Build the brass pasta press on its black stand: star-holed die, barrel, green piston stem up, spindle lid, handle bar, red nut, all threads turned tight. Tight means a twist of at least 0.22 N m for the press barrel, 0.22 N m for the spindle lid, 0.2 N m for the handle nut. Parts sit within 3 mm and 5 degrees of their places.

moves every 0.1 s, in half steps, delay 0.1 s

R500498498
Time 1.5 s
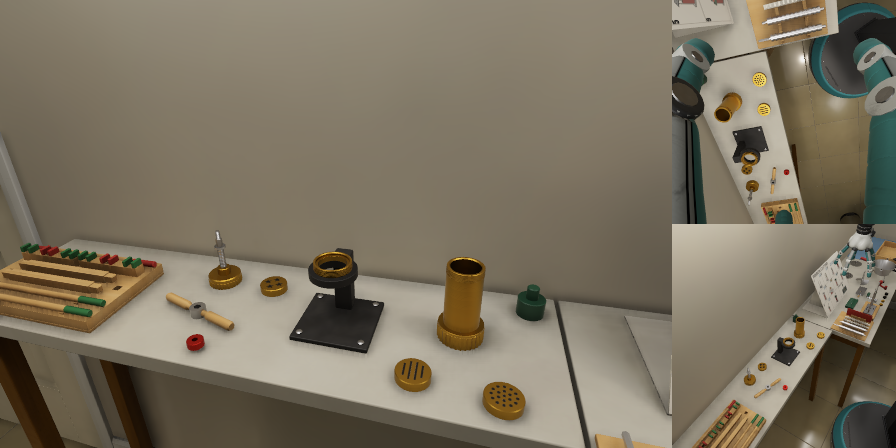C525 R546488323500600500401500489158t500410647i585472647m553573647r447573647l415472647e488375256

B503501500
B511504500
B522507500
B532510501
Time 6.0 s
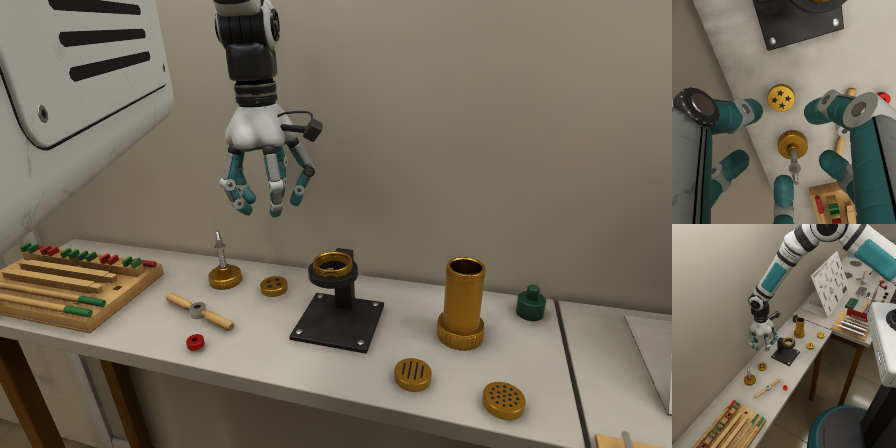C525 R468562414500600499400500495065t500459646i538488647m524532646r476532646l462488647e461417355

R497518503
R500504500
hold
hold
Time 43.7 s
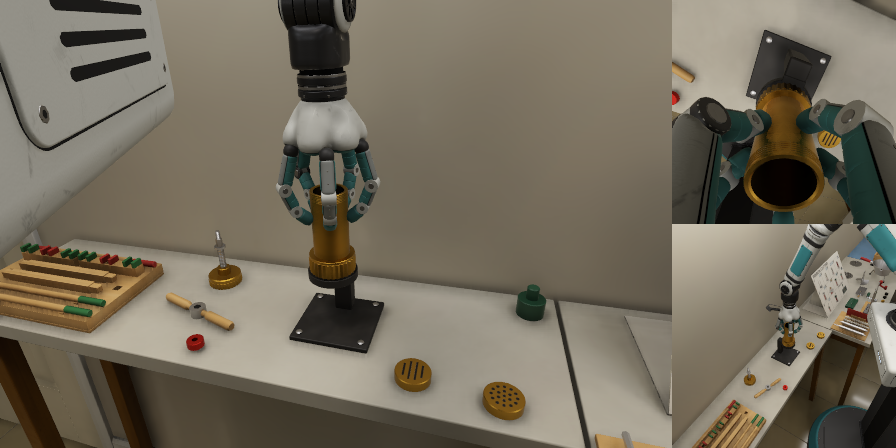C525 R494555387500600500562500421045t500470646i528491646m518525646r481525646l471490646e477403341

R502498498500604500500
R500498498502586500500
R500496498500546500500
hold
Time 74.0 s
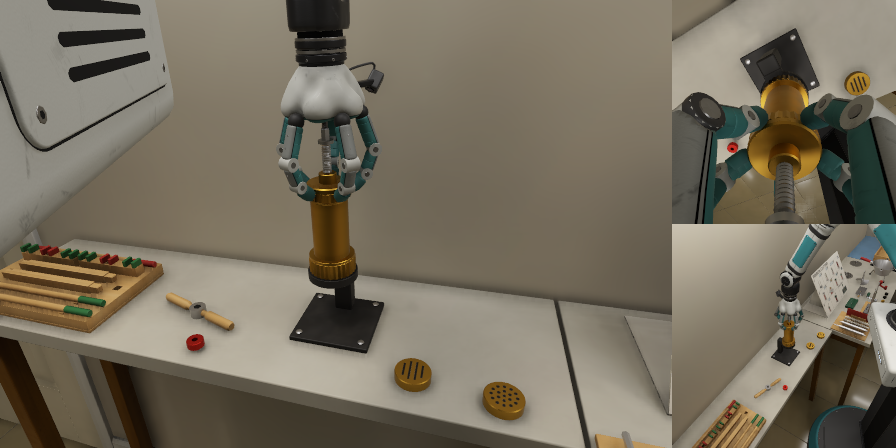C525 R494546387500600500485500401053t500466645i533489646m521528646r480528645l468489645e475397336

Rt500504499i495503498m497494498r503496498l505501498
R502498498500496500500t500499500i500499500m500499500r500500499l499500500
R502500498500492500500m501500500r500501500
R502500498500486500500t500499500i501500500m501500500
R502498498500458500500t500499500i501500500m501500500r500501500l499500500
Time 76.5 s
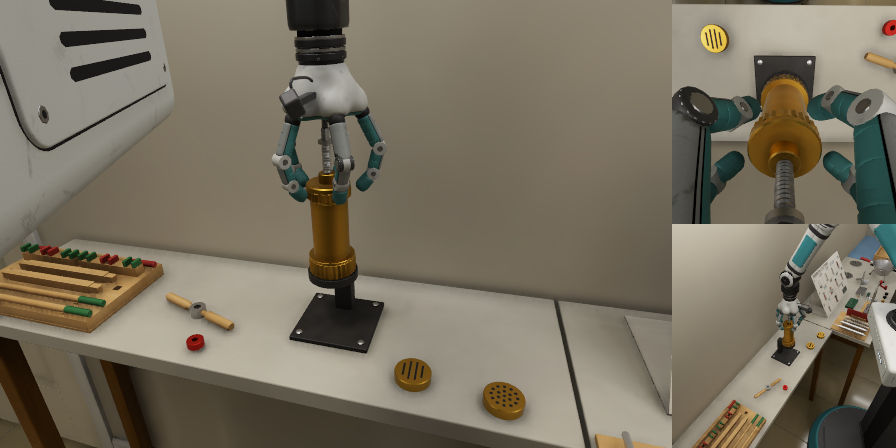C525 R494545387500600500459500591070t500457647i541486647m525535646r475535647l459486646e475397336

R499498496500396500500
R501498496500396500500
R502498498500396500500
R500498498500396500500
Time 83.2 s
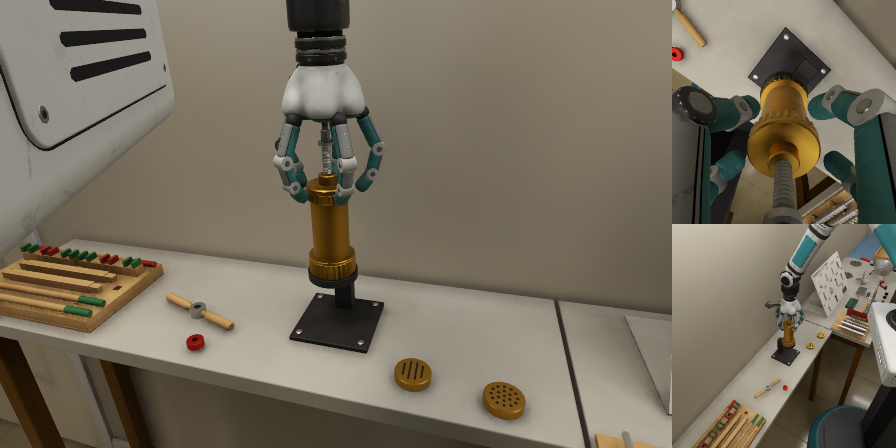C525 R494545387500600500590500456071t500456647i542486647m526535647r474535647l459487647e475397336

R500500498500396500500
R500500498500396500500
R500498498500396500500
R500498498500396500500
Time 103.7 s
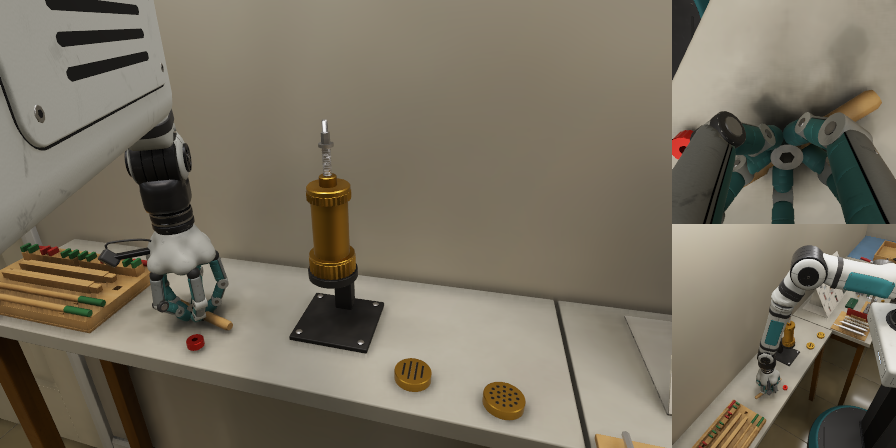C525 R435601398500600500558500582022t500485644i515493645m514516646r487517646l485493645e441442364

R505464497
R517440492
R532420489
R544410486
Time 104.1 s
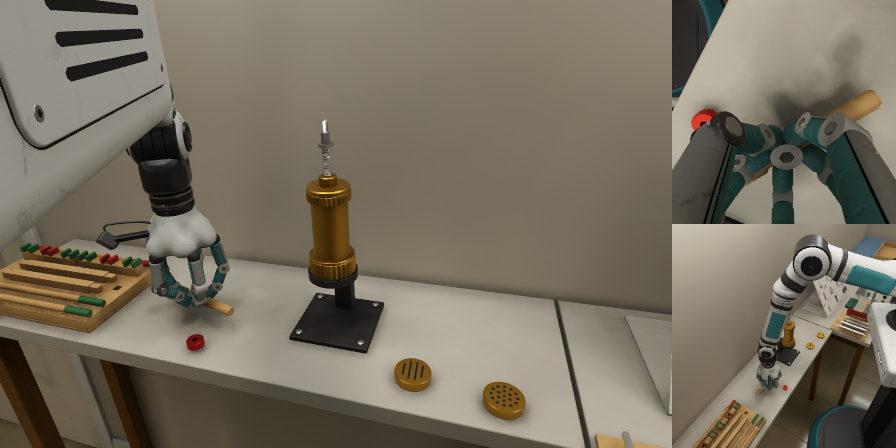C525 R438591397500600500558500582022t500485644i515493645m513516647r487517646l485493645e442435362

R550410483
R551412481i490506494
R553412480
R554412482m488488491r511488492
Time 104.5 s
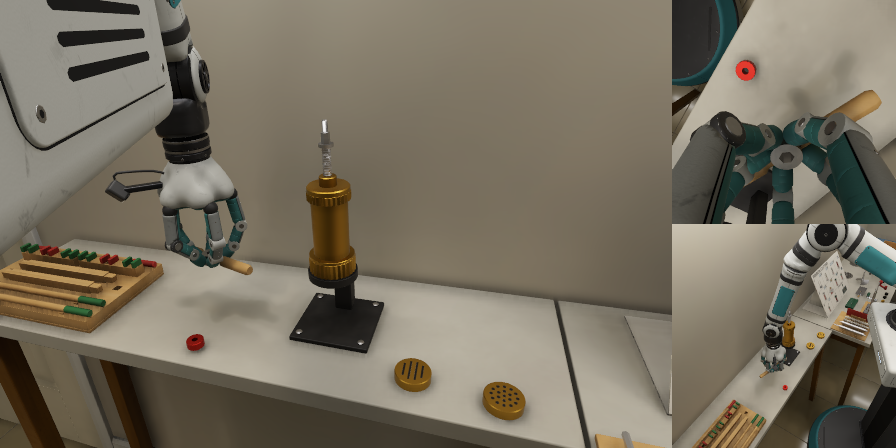C525 R449571394500600500558500582022t500485644i515493645m513516647r487517646l485493645e449417355

R552412483
R550410483
R550410483498498500500
R552410483
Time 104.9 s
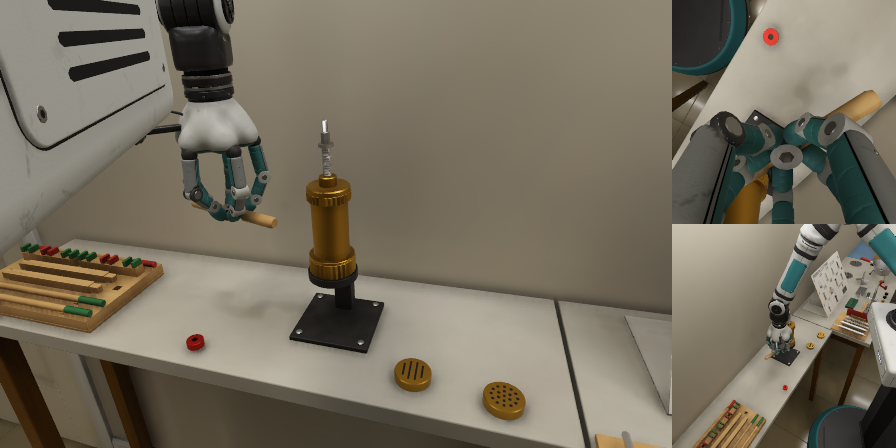C525 R460552390500600500557500582022t500485644i515493645m513516646r487516646l485493645e457401343

R552412483500498500500i491507494
R552412483500496500500
R554412484500494498500t500504498
R558416484500492498500
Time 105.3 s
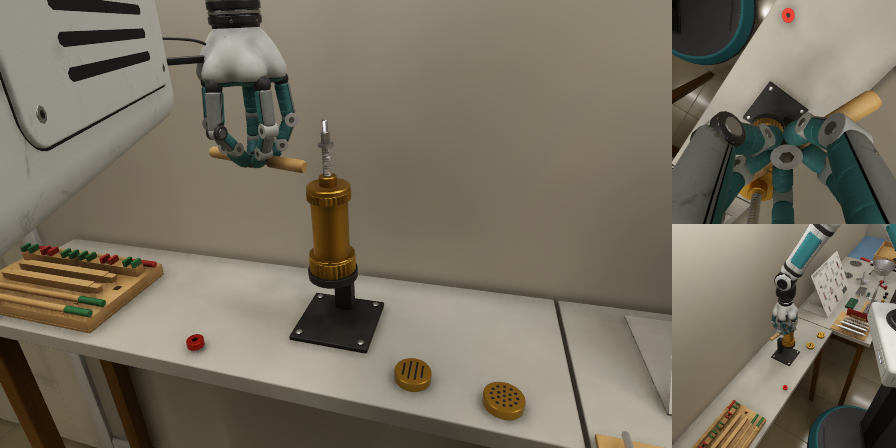C525 R471532387500600500555500583022t500485644i515493645m513516646r487516646l485493645e461388329

R561420487498488500500m487488491
R564438494498482500500
R566460502500476498500
R560482505500476498500
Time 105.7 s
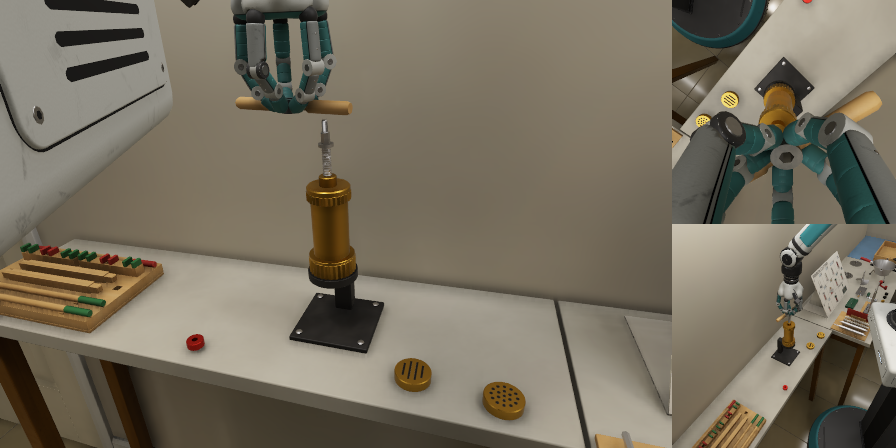C525 R485517385500600500545500589022t500485644i515493645m513516646r486516646l485493645e465382317

R549496508500478500500
R528502506500486500500
hold
hold
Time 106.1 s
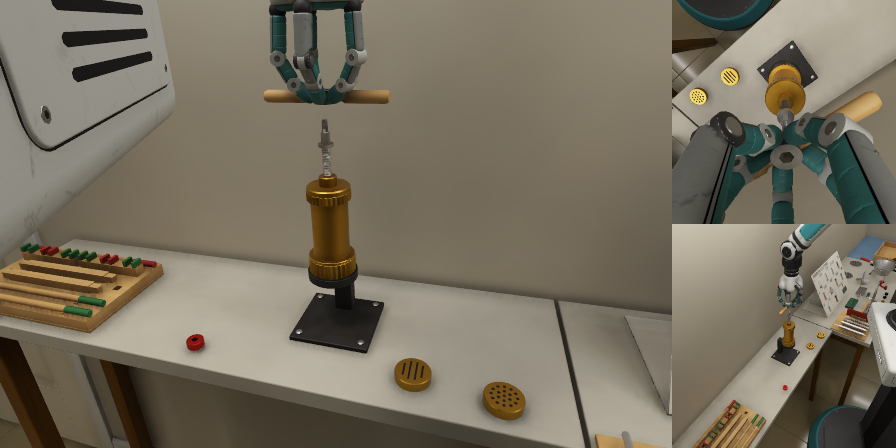C525 R494516387500600500533500594022t500485644i515493645m513516646r486516646l485493645e468383318

R499498496
Rl511507493
hold
Rr512488492
hold
R499498496
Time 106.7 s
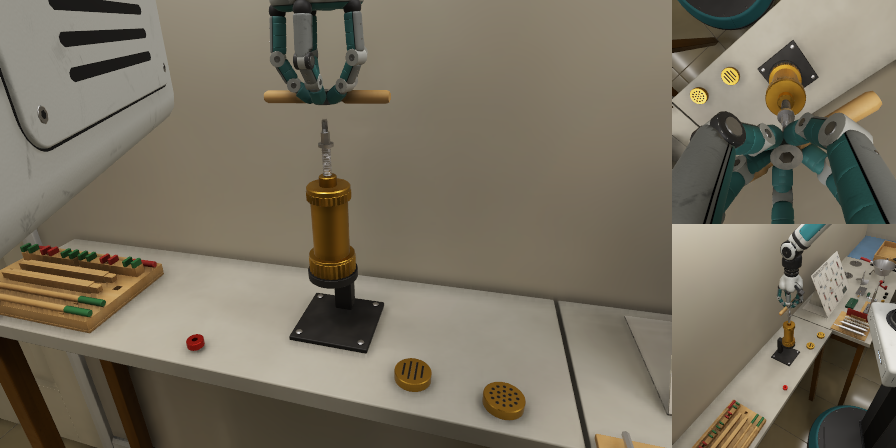C525 R494516387500600500533500594022t500485644i515493645m513516646r486516646l485493645e468383318

hold
hold
R500512498500498500500
R497526497
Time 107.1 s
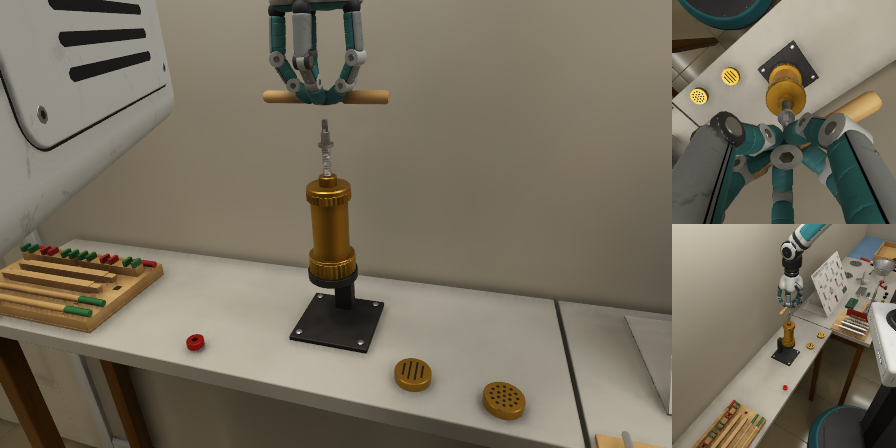C525 R493516386500600500533500594022t500485644i515493645m513516646r487516646l485493645e468383317

R497530497
R500528498
R502526498
R501524496
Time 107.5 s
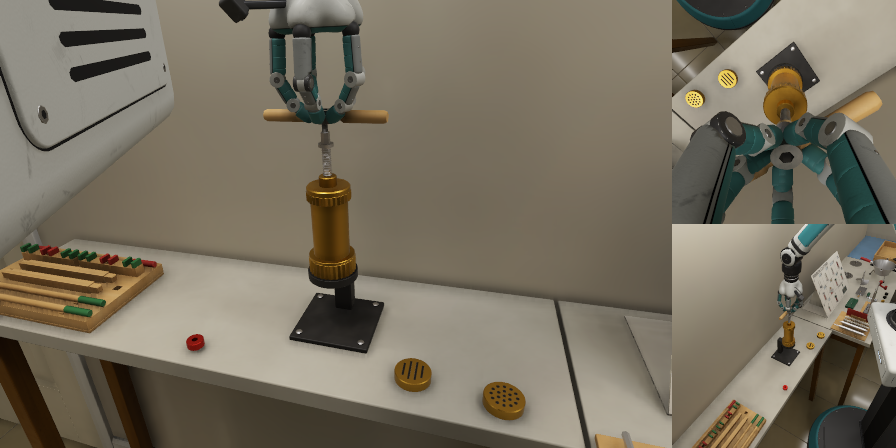C525 R493522386500600500532500595022t500485644i515493645m513516646r487516646l485493645e470385322

R501524496
R500520498
R500512498
Rr513488491
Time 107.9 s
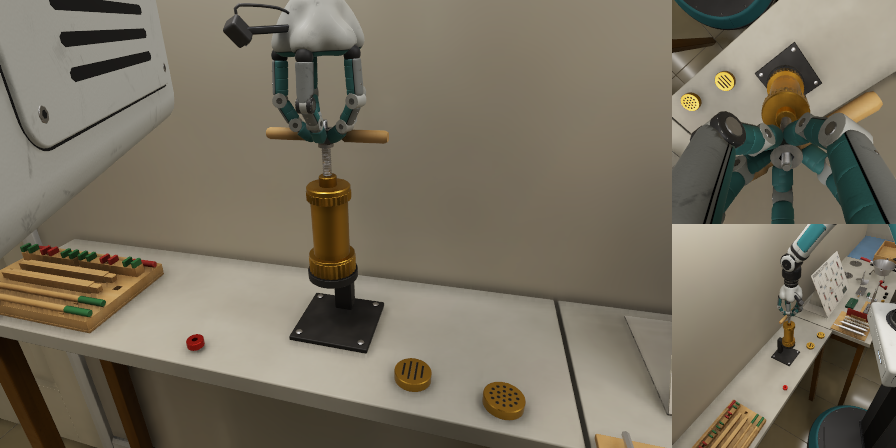C525 R493528386500600500532500595022t500485644i515493645m513516646r486516646l485493645e471387325

hold
hold
Rt500502499i495503497m493494496r507494496l505504497
Rt500501500i499500500m500499500r500500501l501500500
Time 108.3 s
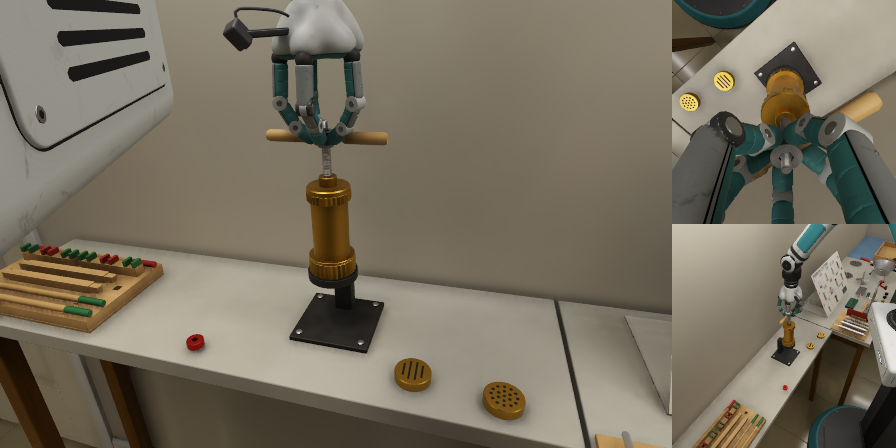C525 R493528386500600500532500595022t500485644i515493645m513516646r487516646l485493645e471388325

R502500498500498500500t500499500i501500500m500501500r500501500l499500500
Rm500501500r500501500
Rt500499499i501500499r500501499l499500499
R500498498500498500500t500498500i501500500m500501500l499500500
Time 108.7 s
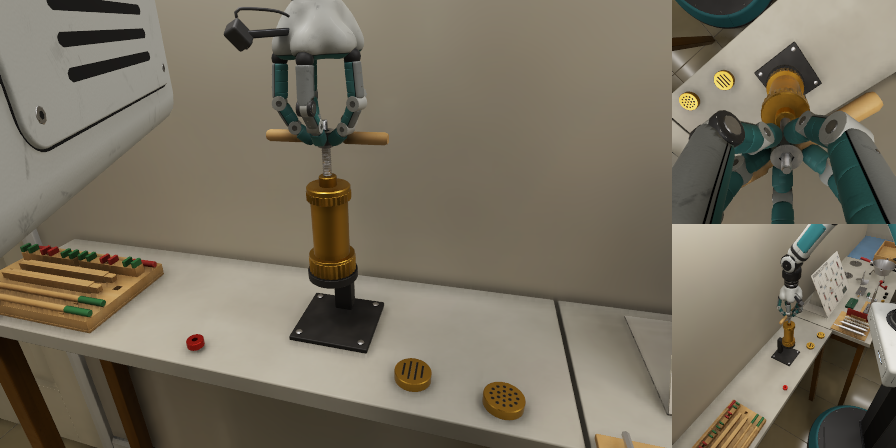C525 R493529386500600500531500595025t500484644i516492645m515517647r485518647l484492645e471388325

Rt500495500i506499500m502504499r497504499l494499500
R499494496t500490502i513498501m505508499r495508500l488498501
R501480496500502500500t500486502i514498501m506509500r494510500l485498501
R500464498t500487502i513498502m505509501r495509501l487498502
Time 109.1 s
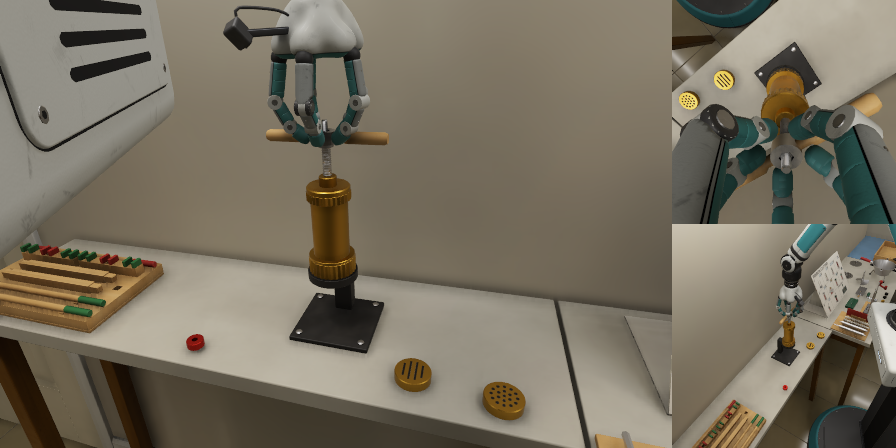C525 R493528386500600500530500595034t500478645i521491645m516520646r483521646l479491645e471387325

R492454500500494500500t500491501r498505500
R479454498500484500500r499502500
R455466491500468500500
R430482480500454500500t500499500i501500500
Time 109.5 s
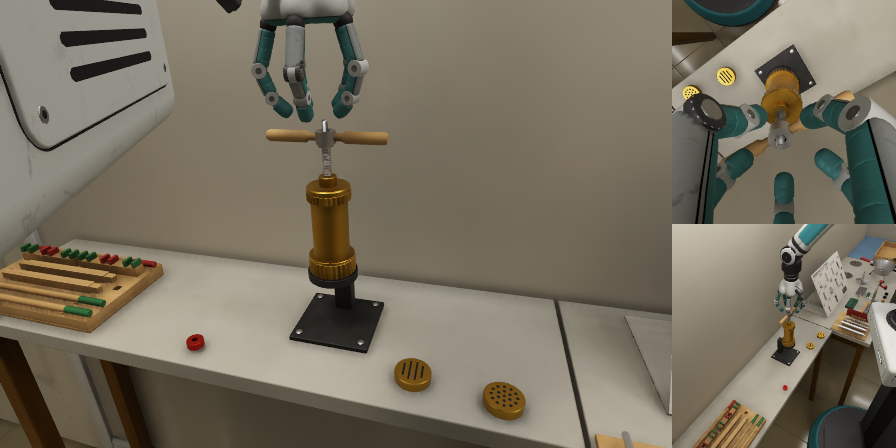C525 R490519386500600500523500597055t500465647i533489647m521529647r479529646l466489647e468384319

R415504467500450500500
R410524460500450502500
R414546463498454502500
R425564473498456500500
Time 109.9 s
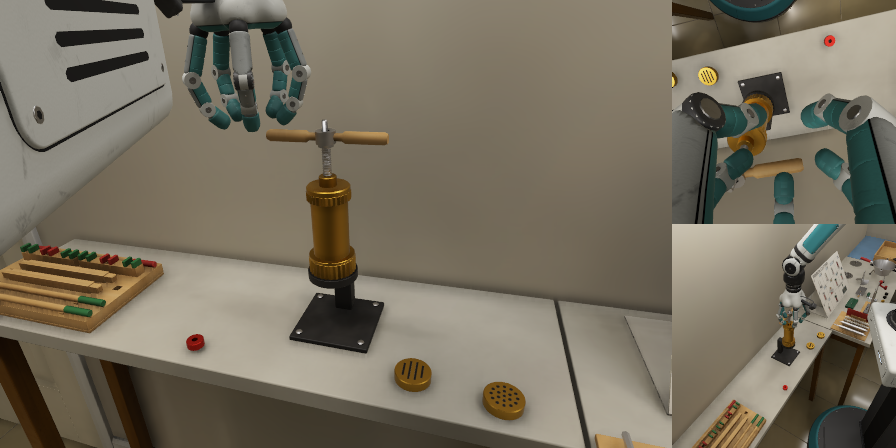C525 R471521379500600500485500599056t500464647i534489647m521529647r479529646l466489647e461380315

R438580487500460500500
R448588497500466502500
R455592501500470502500
R458594503500470502500
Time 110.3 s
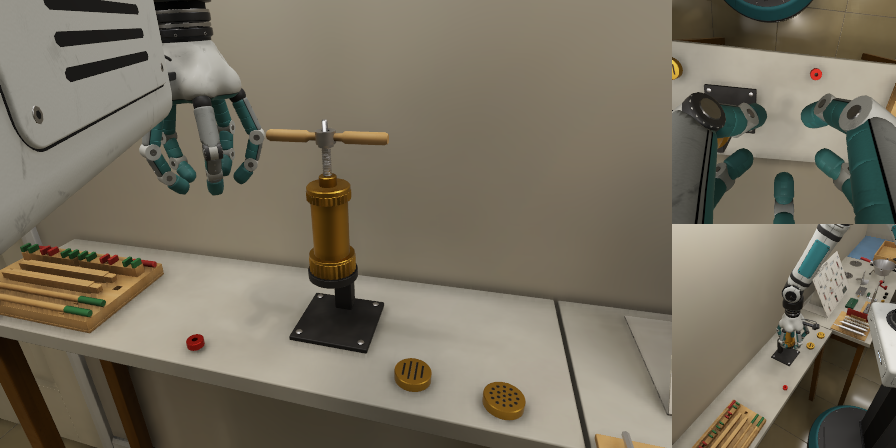C525 R458537377501600499460501591056t500464647i534489647m521529647r479529646l466489647e456386326

R458596503500472502500
R460596504502476502500
R464596504502478500500
R465596501502480500500
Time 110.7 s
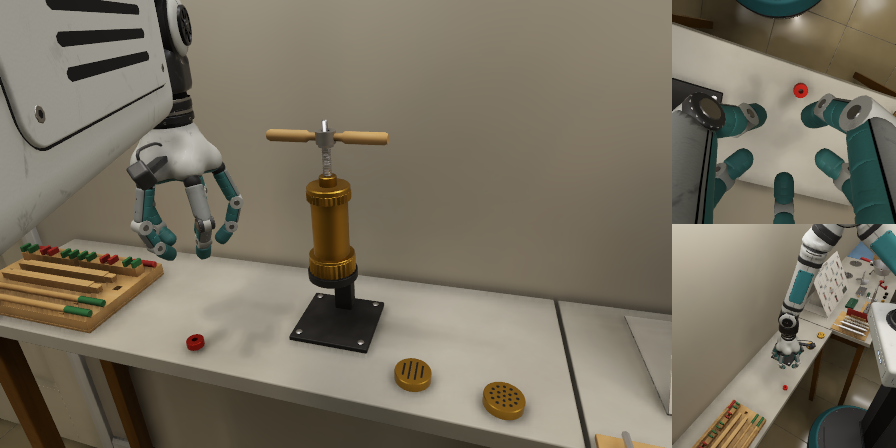C525 R448562379500600499439501580056t500464647i534489647m521529647r479529646l466489647e450401343

R472596502500484502500
R480592500500488502500
R489574498502492500500
R496550499
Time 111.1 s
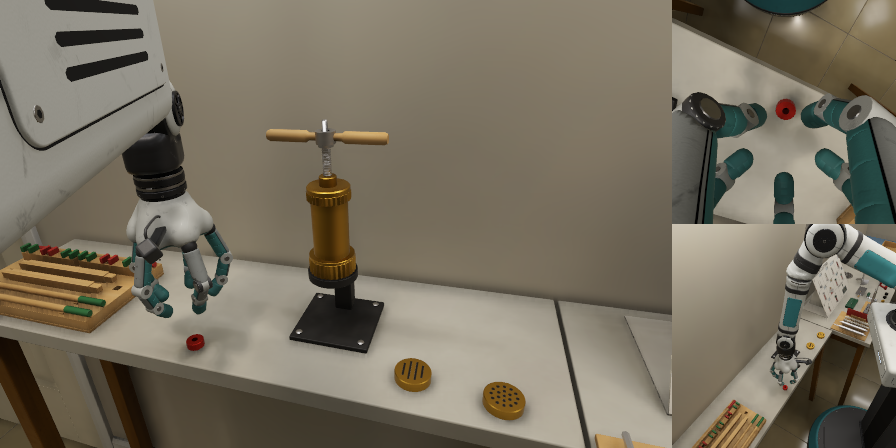C525 R442583379500600499431501572056t500464647i534489647m521529647r479529646l466489647e445419356

R500524498
hold
hold
hold
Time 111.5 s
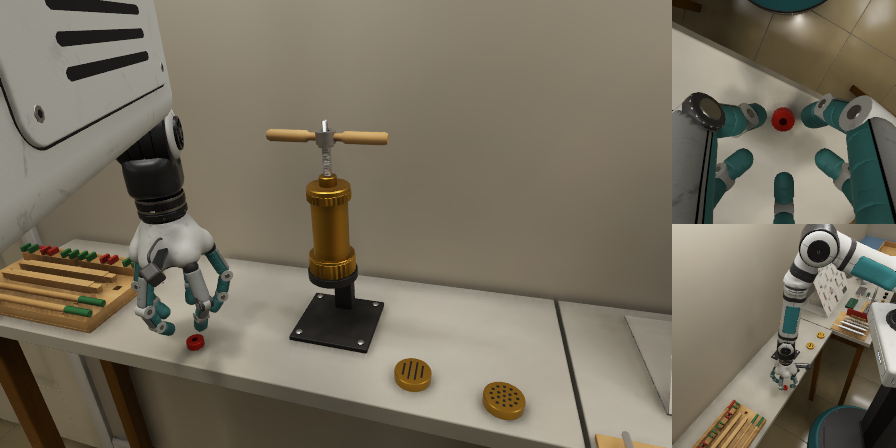C525 R441588379501600500430500572056t500464647i534489647m521529647r479529646l466489647e444426359

hold
hold
R502498500
hold
R504498499
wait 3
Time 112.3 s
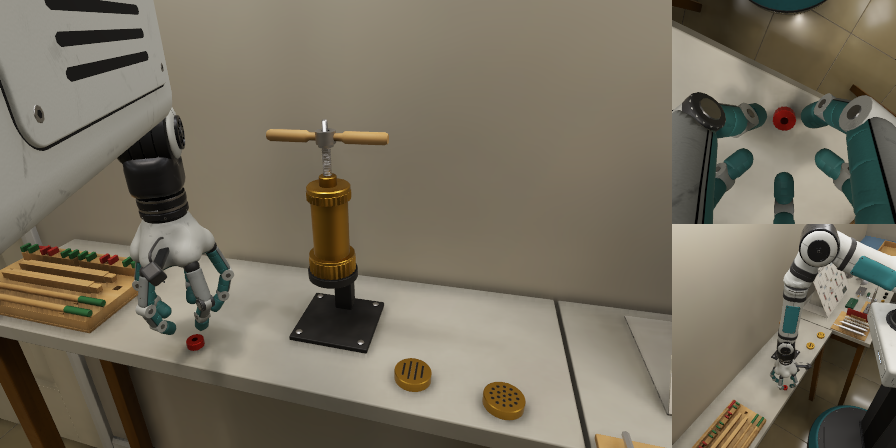C525 R441588379501600500430500572056t500464647i534489647m521529647r479529646l466489647e444425359

R502514498t500504500i497501500m497496500r502497500l504501500
R502530498t500505500i495502500m497495500r503496500l506502500
R500542500t500505500m496495500
R500548500t500505500i495502500m497496500r503496500l505501500
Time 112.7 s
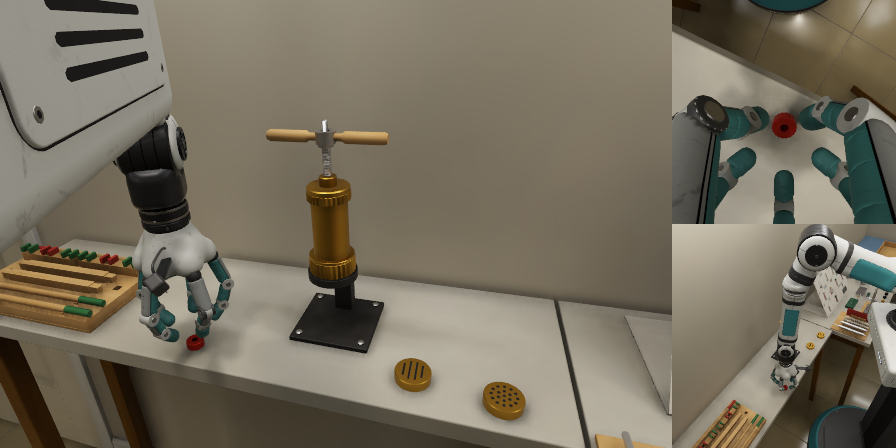C525 R441593379501600500430500572049t500468647i531490647m519526647r481527646l470490647e444429360

R502542498t500501500i498500500m498498499r501499500l502501499
R503528497t500504498i493502497m496494497r504495498l507502497
R502512498t500501500i499500500m500499500r501499500l501500500
R502502498t500501500i498500500m499499500r501499500l501500500
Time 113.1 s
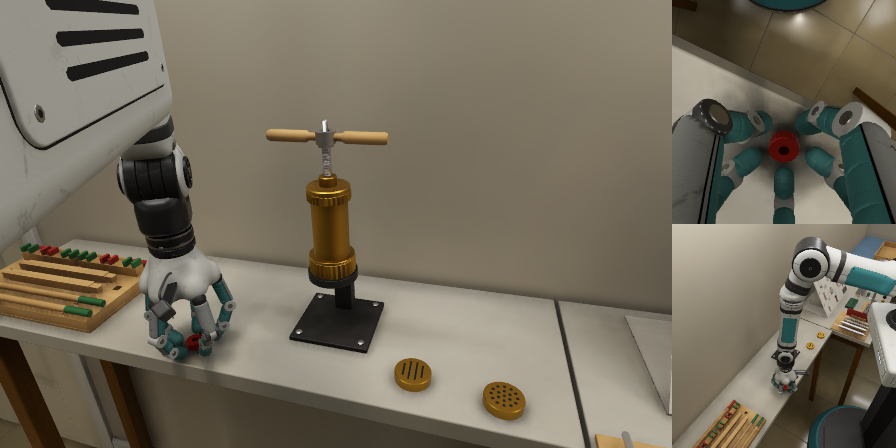C525 R441601379501600500430500572039t500472646i525492645m515521645r484523646l475492645e443437363

Rt500504499i495502498m497496498r503496498l504502498
Rt500500501i501500501m501501501r500500501l498500501
Rt500500501i500500501m500500501r500500501l500500501
Rt500502501i498500502m499499502r501499502l502500502
Rt500507500i494502500m496494500r504495500l507502500
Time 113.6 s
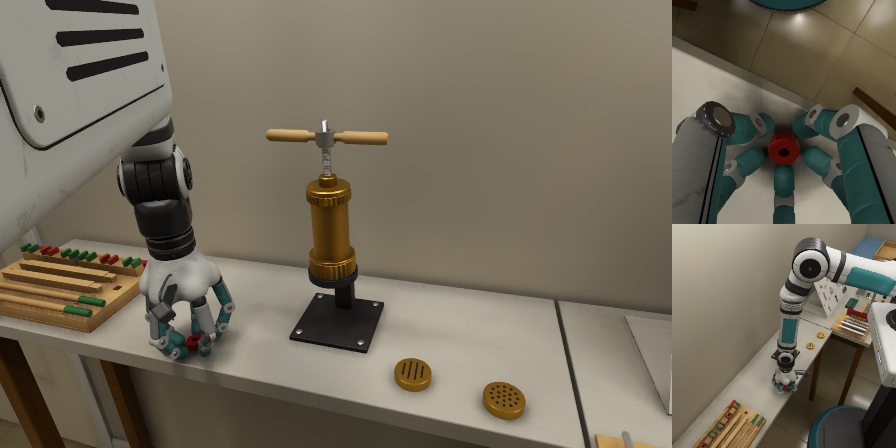C525 R441601379501600500430500572037t500473647i525492646m515521646r484522646l475492646e443438363

Rt500510500i491503500m494492500r506492500l510503500
Rt500506500i495502500m496495500r506491500l505502500
Rt500505500i495502500m497495500r503495500l505502500
Rt500502499i498501499m498498499r501498499l503501499
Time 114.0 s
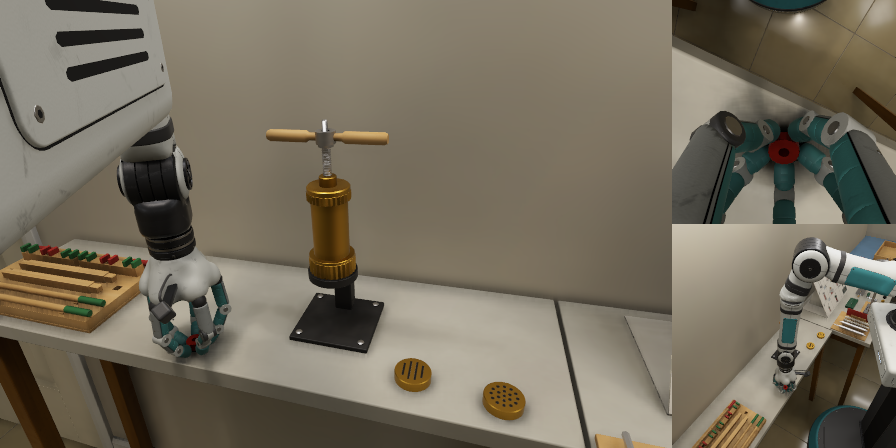C525 R441601379500600500430500572022t500481647i518494647m511515648r489516647l482494647e443438363

Rt500507497i491503495m494492495r505494495l510503495
Rt500511494i485505491m490487491r509488491l516505491
Rt500514492i481506489m488483488r511484489l520507488
R502496498l519507488
R502480500
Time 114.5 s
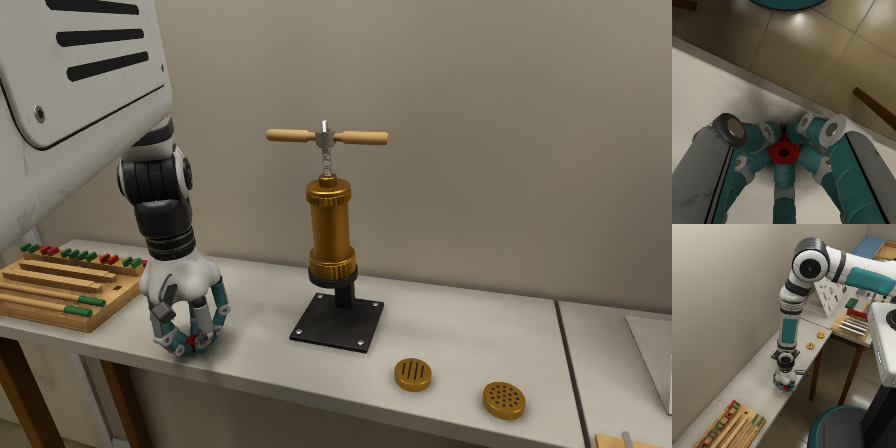C525 R441601379501600500430500572019t500483647i517494646m510514647r490515647l483494647e443438363

R504460501500498502500i483506490m489483488
R514436507500492502500t500512493
R524416515500484500500
R532408518500476500500
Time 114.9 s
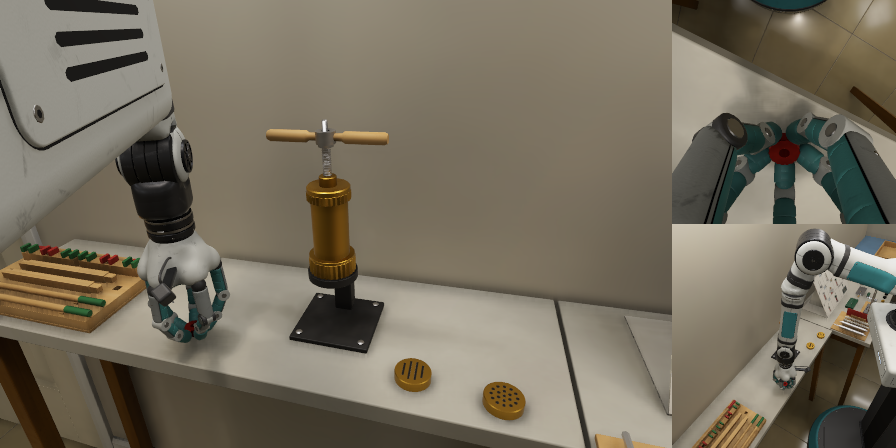C525 R442593380500600500428500570019t500483646i516494646m510514647r490515647l484494647e445430361

R539408518500470500500
R540408516498466500500
R539406510498464500500
R535406503500460500500
